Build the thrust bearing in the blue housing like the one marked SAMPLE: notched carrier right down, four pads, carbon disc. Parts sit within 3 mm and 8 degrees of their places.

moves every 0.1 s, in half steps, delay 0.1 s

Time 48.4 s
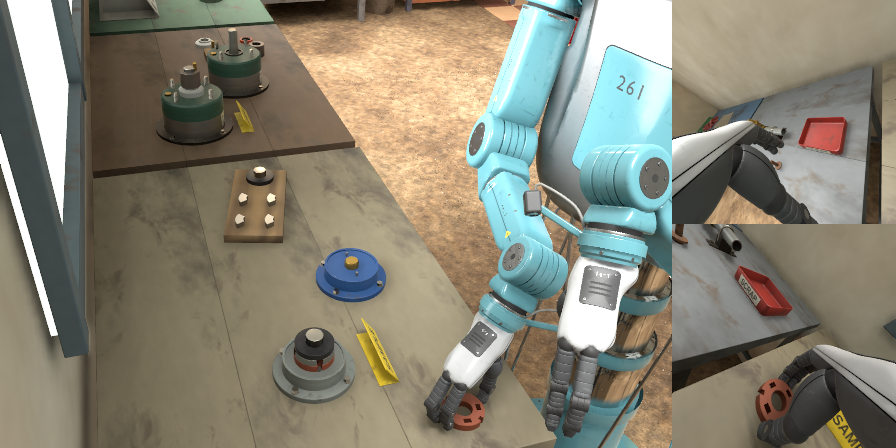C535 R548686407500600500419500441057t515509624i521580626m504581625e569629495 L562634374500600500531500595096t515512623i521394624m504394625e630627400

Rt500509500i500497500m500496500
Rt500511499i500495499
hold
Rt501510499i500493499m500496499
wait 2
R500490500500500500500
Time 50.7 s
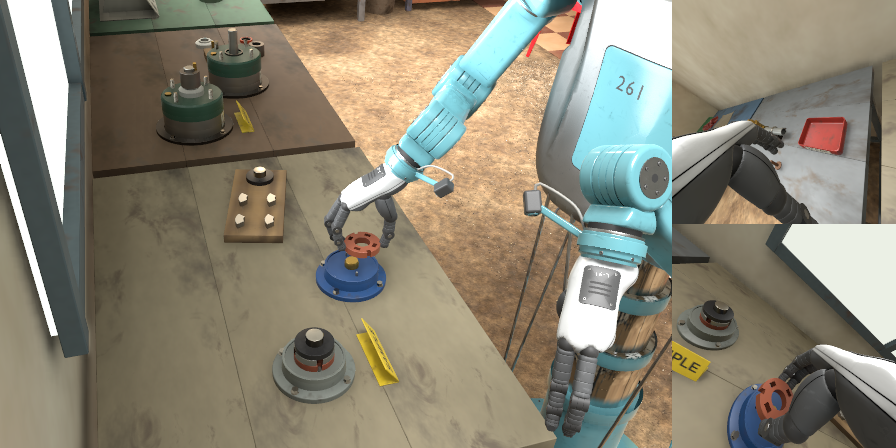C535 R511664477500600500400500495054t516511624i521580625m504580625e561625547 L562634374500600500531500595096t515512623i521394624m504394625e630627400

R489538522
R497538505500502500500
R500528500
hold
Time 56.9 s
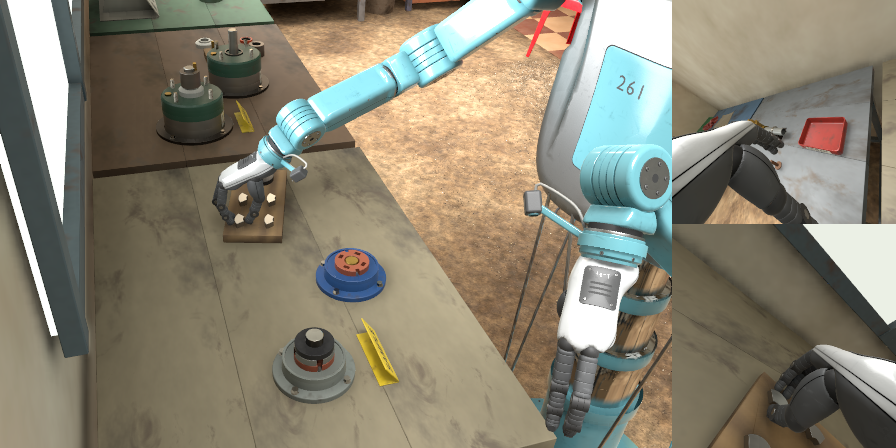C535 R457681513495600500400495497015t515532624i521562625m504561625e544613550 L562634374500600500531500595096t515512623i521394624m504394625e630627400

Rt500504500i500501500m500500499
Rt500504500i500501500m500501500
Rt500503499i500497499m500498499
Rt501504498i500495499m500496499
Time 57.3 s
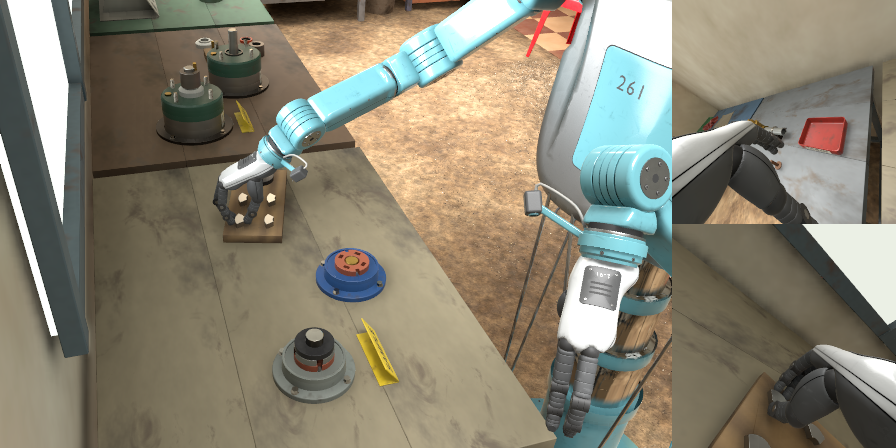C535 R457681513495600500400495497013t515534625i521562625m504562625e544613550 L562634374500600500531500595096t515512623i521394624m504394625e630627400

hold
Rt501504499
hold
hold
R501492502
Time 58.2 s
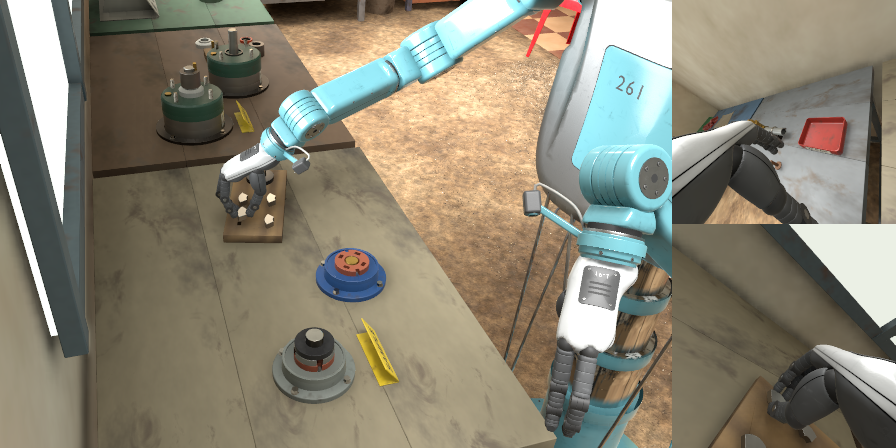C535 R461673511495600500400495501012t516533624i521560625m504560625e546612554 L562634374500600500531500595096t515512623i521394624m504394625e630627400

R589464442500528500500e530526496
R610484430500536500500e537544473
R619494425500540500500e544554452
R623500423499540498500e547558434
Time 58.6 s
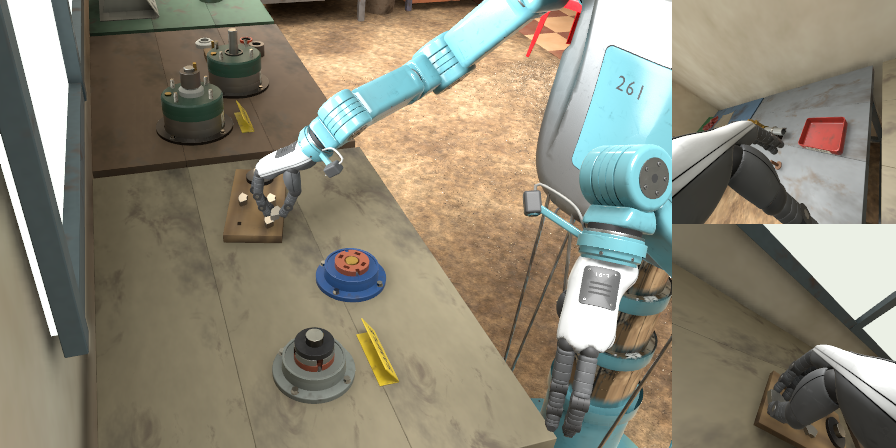C535 R482668497494600501403494524012t516533624i521560625m504560625e553620549 L562634374500600500531500595096t515512623i521394624m504394625e630627400

R618500424500538497500e545554425
R601502434502532499500t499505499e541544429
R577504449500526500500e532530441
R548508470500516500500
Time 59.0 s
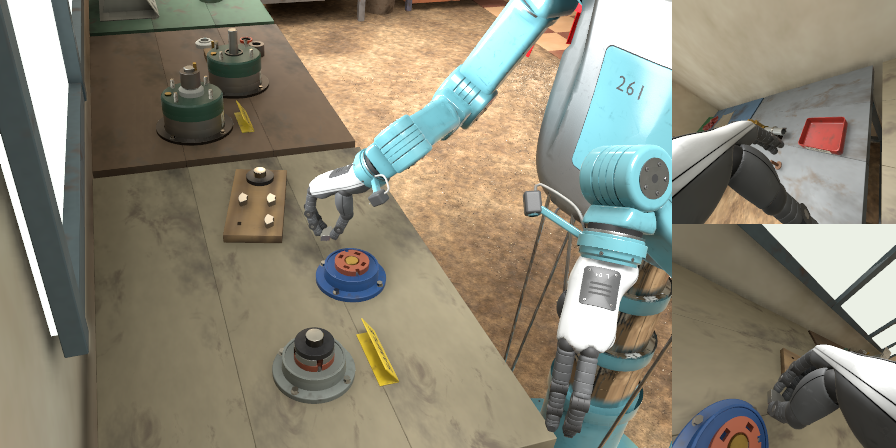C535 R502668484495600502411494546012t515533624i521560625m504560625e562629536 L562634374500600500531500595096t515512623i521394624m504394625e630627400

R522512485
R506512495
R502508499500500497500
hold
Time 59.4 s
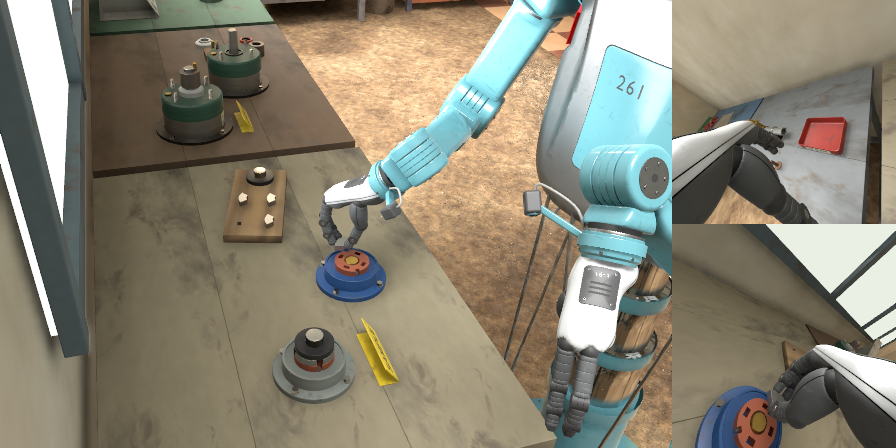C535 R505670482495600503413495548012t515533624i521560625m504560625e563630534 L562634374500600500531500595096t515512623i521394624m504394625e630627400

hold
R502508499500496500500
R502516496500492500500
R502516499
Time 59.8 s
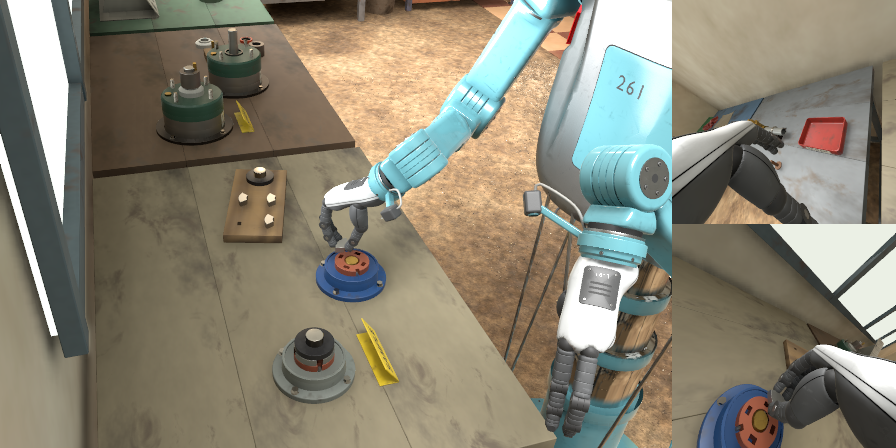C535 R505672482496600502411495546011t515533624i521560625m504560625e564630534 L562634374500600500531500595096t515512623i521394624m504394625e630627400

R500512500
R500510500
R500510500
R500508500
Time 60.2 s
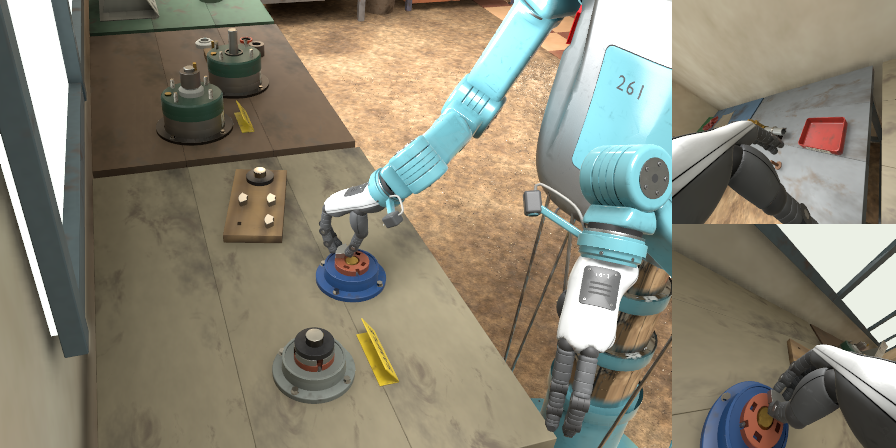C535 R505674482496600502411495545011t515533624i521560625m504560625e564630534 L562634374500600500531500595096t515512623i521394624m504394625e630627400

R502506499
hold
hold
hold
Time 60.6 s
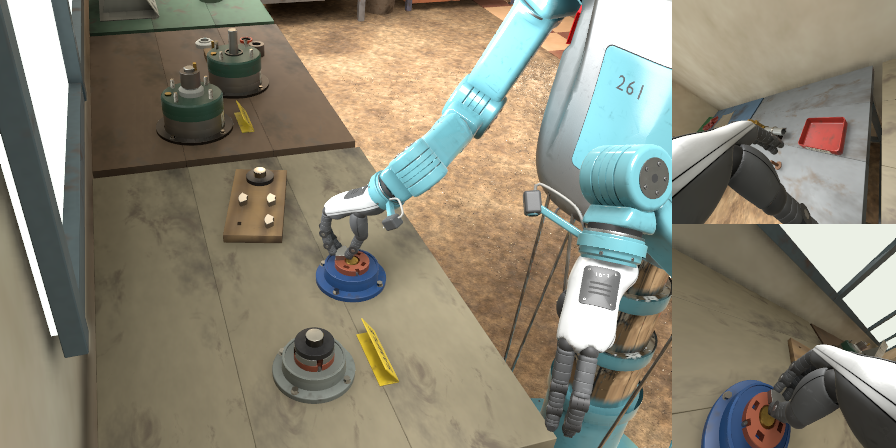C535 R505675482496600502411495545011t515534624i521560625m504560625e564630534 L562634374500600500531500595096t515512623i521394624m504394625e630627400

R500502500t500502499i500498499m500499500
Rt501500500i500499500m500499500
Rt500499500i500501500m500501500
R500498500t500498500i500502500m500502500
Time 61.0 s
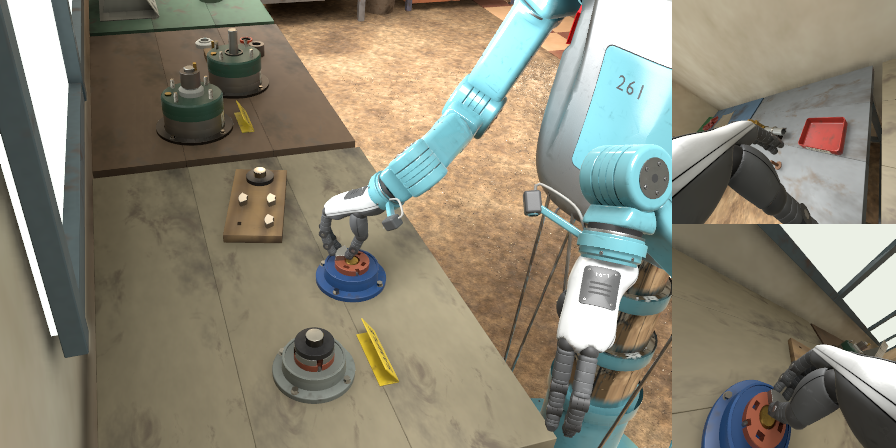C535 R505675482496600502411495545013t515533624i522561625m504561626e564630534 L562634374500600500531500595096t515512623i521394624m504394625e630627400

R500492500t500497500i500503500m500503500
R500484500
R497476502500498500500
R491472507500496500500t500499500
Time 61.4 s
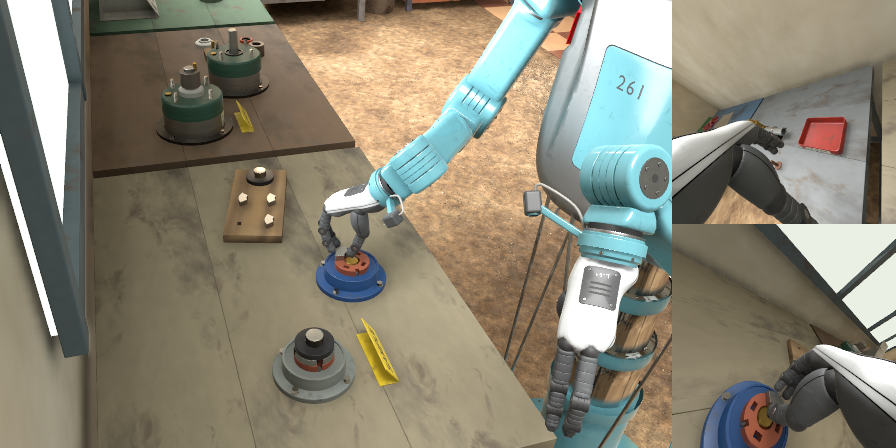C535 R505672482496600502411495545019t514530624i522564625m504564626e564630534 L562634374500600500531500595096t515512623i521394624m504394625e630627400

R475478523500490500500m500501500
R454488542500482500500
R432498562500472500500e469462576
R416500577500464500500e463446591
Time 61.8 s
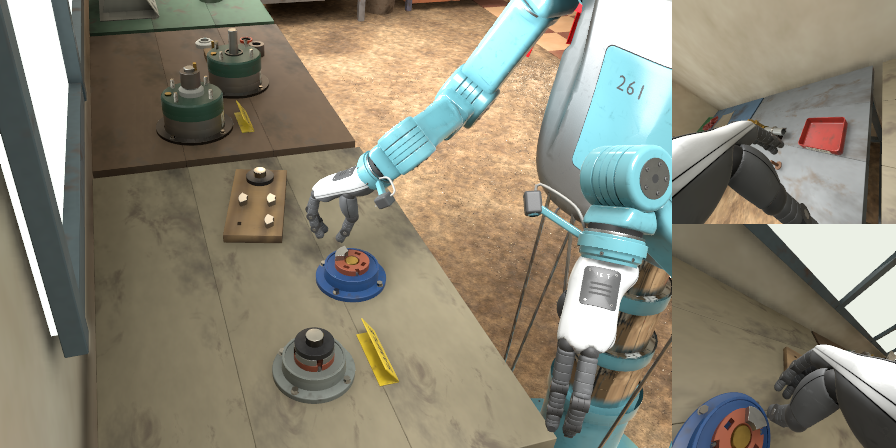C535 R496669490496600502406495533019t514530624i522564625m504564626e560626544 L562634374500600500531500595096t515512623i521394624m504394625e630627400

R407500585500460500500e464436593
R407500585498460501500e467432580
R416502577498464501500t501500500
R429506565498470501500
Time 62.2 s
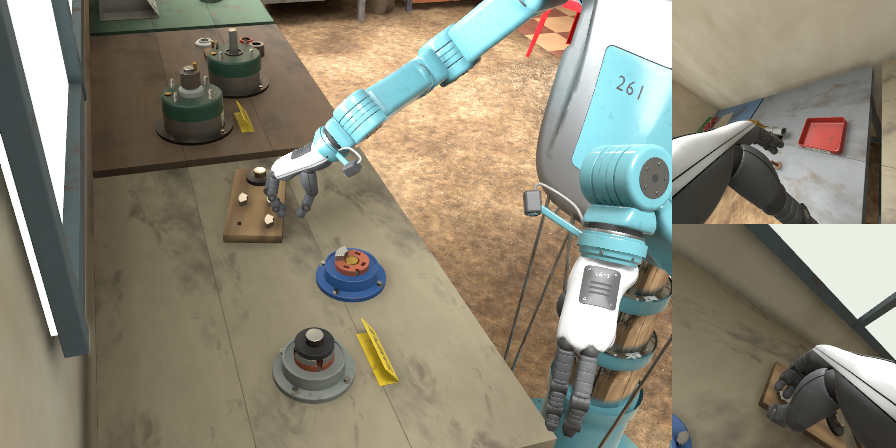C535 R478669507495600501400495506019t515530624i522564625m504564626e553612561 L562634374500600500531500595096t515512623i521394624m504394625e630627400

R452518543498480501500
R473528524500490500500
R490528510
R497520502
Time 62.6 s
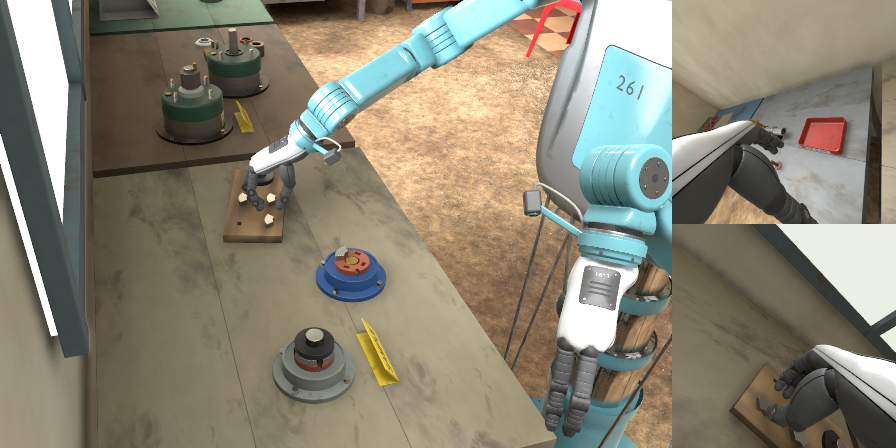C535 R471674514496600500400496497019t515530624i522564625m504564626e551609562 L562634374500600500531500595096t515512623i521394624m504394625e630627400

hold
R502504499
hold
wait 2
R499510498
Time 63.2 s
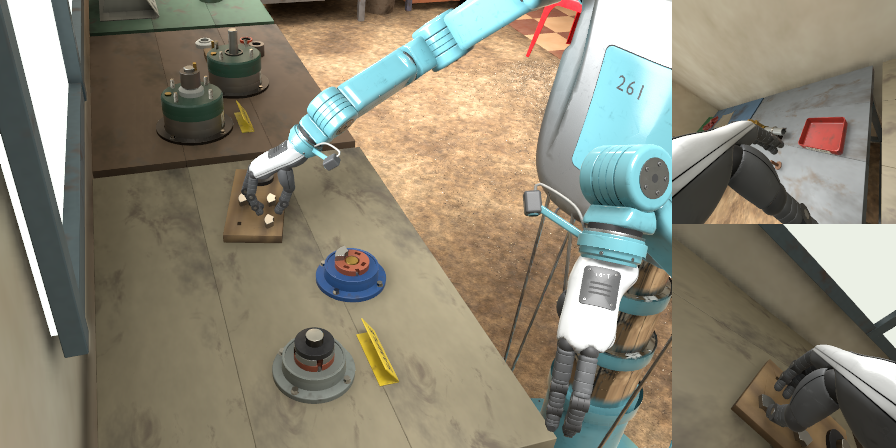C535 R471675514495600500400495497019t515530624i522564625m504564626e551610562 L562634374500600500531500595096t515512623i521394624m504394625e630627400

R498518497500498500500
R499522498
R500522500
R500518500
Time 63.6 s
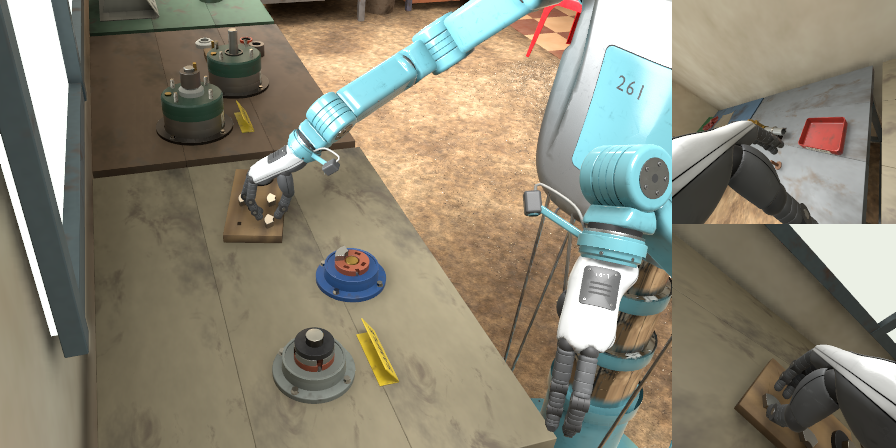C535 R471679513495600500400495496019t515530624i522564625m504564626e551612560 L562634374500600500531500595096t515512623i521394624m504394625e630627400

R500512500
R500506500
hold
Rt500502500i500497500m501496500
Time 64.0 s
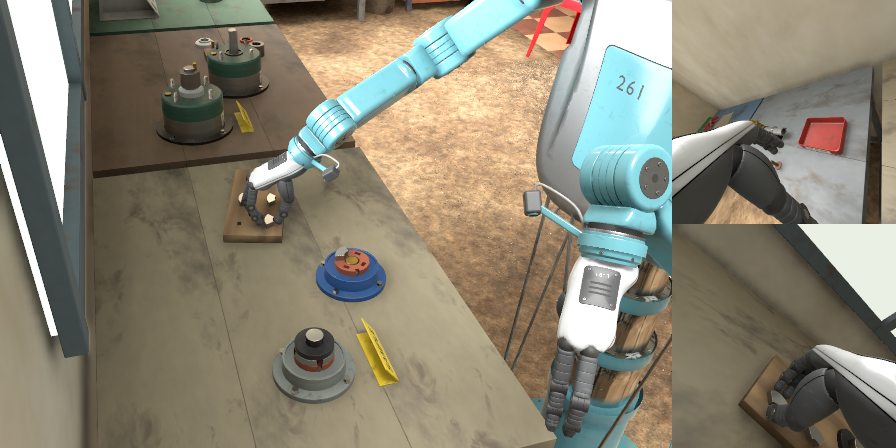C535 R471681513495600500400495496019t515530624i522564625m504564626e552612559 L562634374500600500531500595096t515512623i521394624m504394625e630627400

Rt500504500i500495500m501494500
Ri500495500m500494500
Rt500504500i500494500m500499500
Rt500501500i499498499m500498499
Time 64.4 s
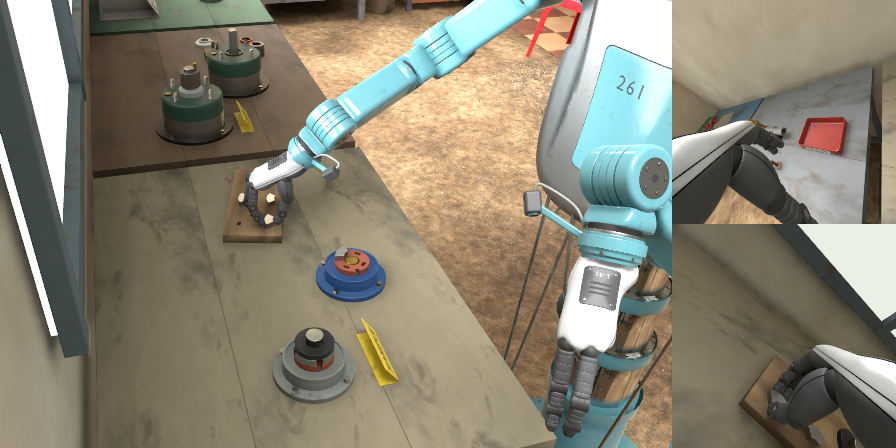C535 R471681513495600500400495496013t515532625i522560626m504560626e552612559 L562634374500600500531500595096t515512623i521394624m504394625e630627400

Rt500505498i499496498m500497498
Ri499497498
Rt501506498i500496499m500497499
hold
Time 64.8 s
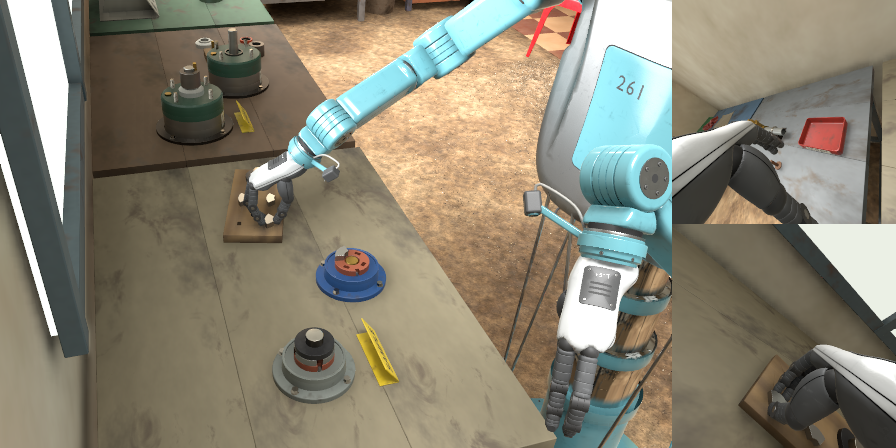C535 R471681513495600500400495496012t515533624i521560625m504559625e552612559 L562634374500600500531500595096t515512623i521394624m504394625e630627400

hold
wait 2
R498502501
hold
hold
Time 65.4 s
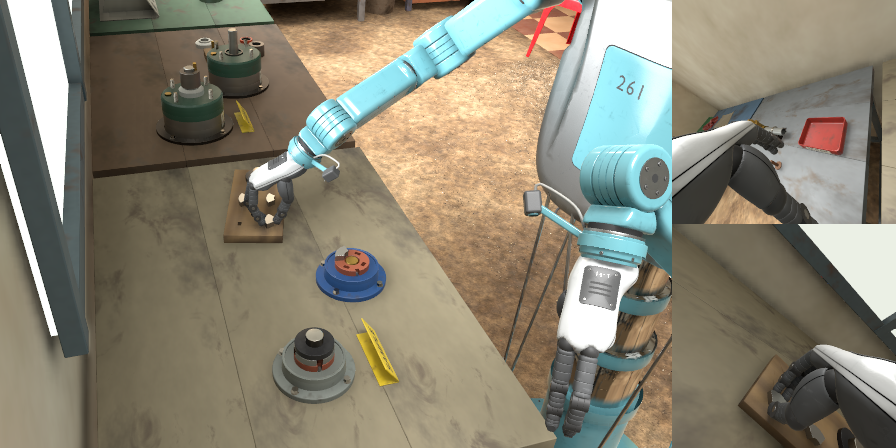C535 R471681513495600500400495496011t515533624i521560625m504559625e551612559 L562634374500600500531500595096t515512623i521394624m504394625e630627400

hold
R500490500
R502476499
R511452488500490503500
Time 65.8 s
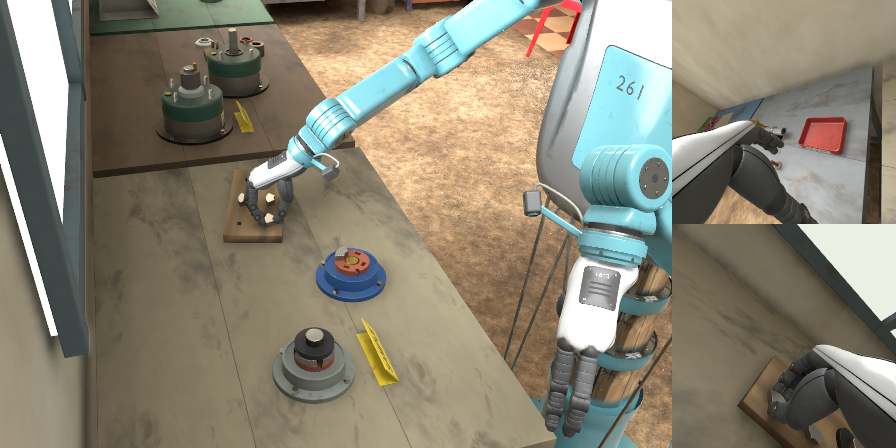C535 R471679513495600500400495496011t516533624i521560625m504559625e551612560 L562634374500600500531500595096t515512623i521394624m504394625e630627400

R527438473500478500500
R551446449500458500500
R571466428500442500500e489458532
R585484414500430500500
